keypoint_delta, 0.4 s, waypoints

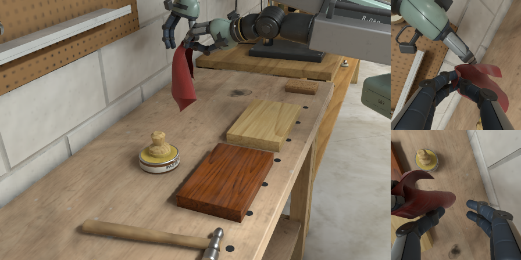R -69 351 1187, -27 96 -8, -73 -15 66, 40, tips 0 -29 145, 12 28 147, -12 28 147. L -32 319 1105, -81 31 51, 46 86 21, 0, tips 0 4 145, 12 -3 148, -12 -1 145. Camera 615, -2 47 88, 100 5 0

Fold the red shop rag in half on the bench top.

R509499518496496485490497492t500500500i500500500m500500500 Lt500486492i500514493m500508496
